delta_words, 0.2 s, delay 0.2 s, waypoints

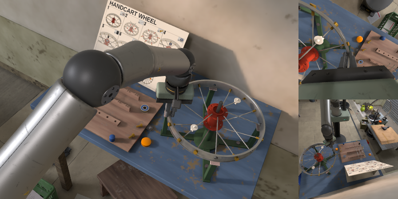R 135 761 617, 0 100 0, -100 0 -2, 7. Camera 916, 6 75 66, 100 -9 0

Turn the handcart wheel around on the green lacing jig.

R left 2 near 2 ccw 3 close 7
